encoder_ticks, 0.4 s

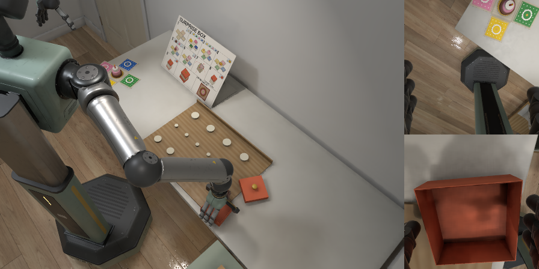R joints 90 133 -123 89 -57 1 -112, -1 -695 40, 0 0 -100, -93 37 0, 121, tips 0 -71 145, 23 69 147, 0 68 147, -23 69 147. L joints 131 39 -108 117 -84 32 -105, 449 182 396, 0 0 -100, 0 -100 0, 126, tips 0 76 145, 23 -74 147, 0 -74 147, -23 -74 147. Torso joints 804. Base. Camera -494 -779 1252, 55 17 -82, 31 -95 1
3069,3565,652,3064,1399,2057,774,121,0,-71,145,23,69,147,0,68,147,-23,69,147,3541,2491,822,3379,1090,2415,850,126,0,76,145,23,-74,147,0,-74,147,-23,-74,147,804,0,0,2048

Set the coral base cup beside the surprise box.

3069,3565,652,3064,1399,2057,774,96,0,-58,144,23,55,146,0,55,146,-23,54,146,3541,2491,822,3379,1090,2415,850,126,0,76,145,23,-74,147,0,-74,147,-23,-74,147,804,0,0,2048
